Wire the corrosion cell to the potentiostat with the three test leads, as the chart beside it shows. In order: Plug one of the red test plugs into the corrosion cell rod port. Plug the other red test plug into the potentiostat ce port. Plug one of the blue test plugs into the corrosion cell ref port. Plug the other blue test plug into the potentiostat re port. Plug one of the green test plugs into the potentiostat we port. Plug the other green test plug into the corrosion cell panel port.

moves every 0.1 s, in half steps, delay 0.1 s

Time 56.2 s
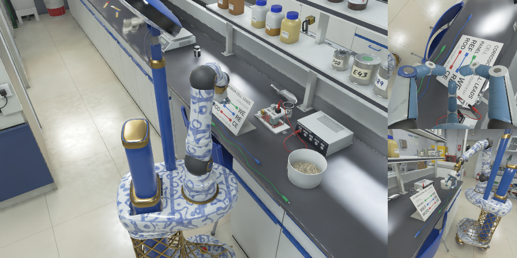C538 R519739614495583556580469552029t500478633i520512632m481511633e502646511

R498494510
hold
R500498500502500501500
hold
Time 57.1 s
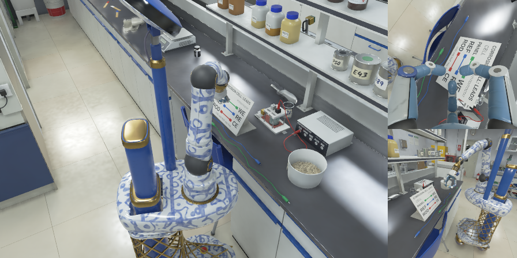C538 R519738616494582557582472549029t500478633i520512632m481511633e502647513

B494516500
B492521500
B490524500
B488528500
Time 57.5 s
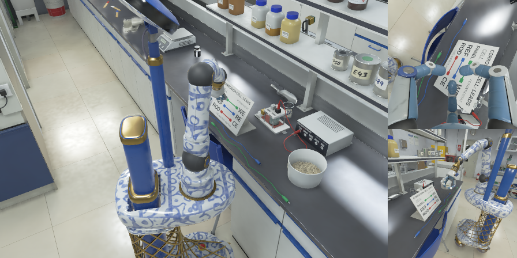C538 R516738623494582557582472549029t500478633i520512632m481511633e499647519

B487531500
B486534499
B485536499
B484537500
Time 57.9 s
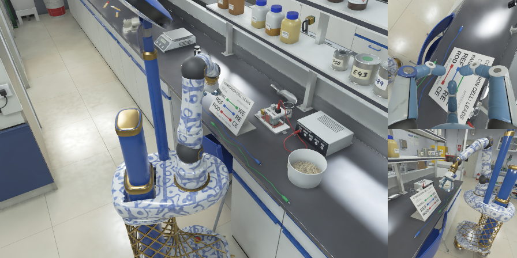C538 R509738635494582557582472549029t500478633i520512632m481511633e493647532

B484539500
B484539500
B484539499
B483538499
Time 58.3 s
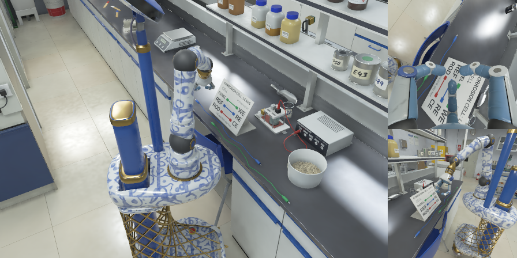C538 R501739651494582557582472549029t500478633i520512632m481511633e485647547

B484537500
B485535500
B487532500
B488529500
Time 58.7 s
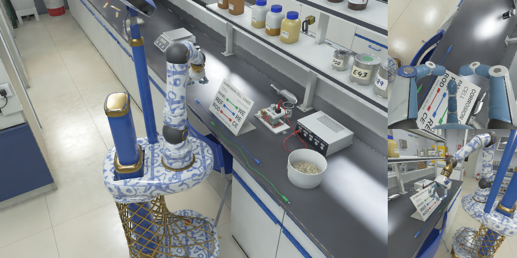C538 R494739666494582557582472549029t500478633i520512632m481511633e477647562

B489526500
B491522499
B493518500
B494513500
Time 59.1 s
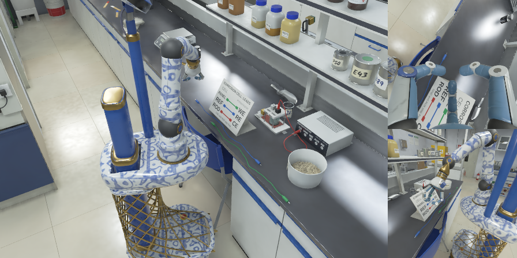C538 R488739677494582557582472549029t500478633i520512632m481511633e472647573

B496508500
hold
hold
hold
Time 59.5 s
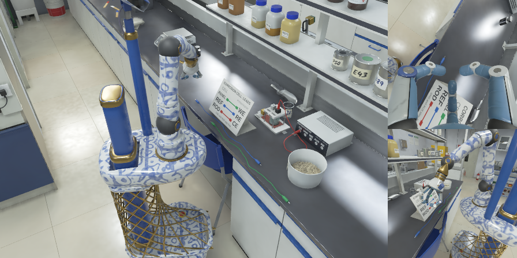C538 R486739680494582557582472549029t500478633i520512632m481511633e470647577

hold
hold
hold
R506518501
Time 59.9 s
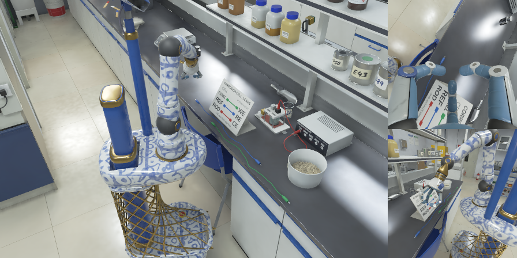C538 R486739680494582557582472549029t500478633i520512632m481511633e470647577

R512538503
R520560505
R523578506
R532600508
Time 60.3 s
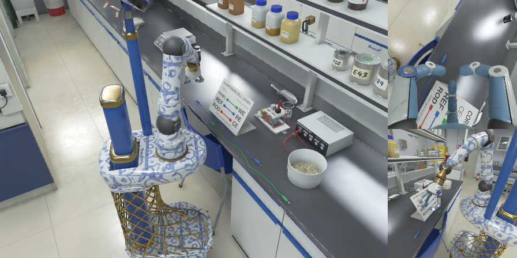C538 R489748681494582557582472549029t500478633i520512632m481511633e473648581

R535614510
R533610509
R529594509
R522576510
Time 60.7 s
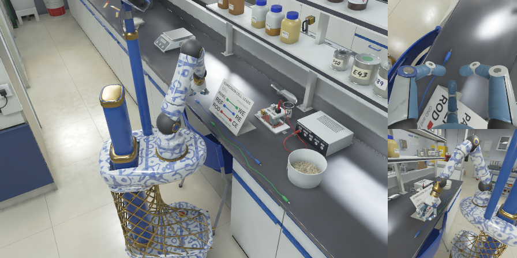C538 R496771683494582556582472550029t500477633i520512632m481511633e491657592

R514560513
R505542513
R501526512
R499512506
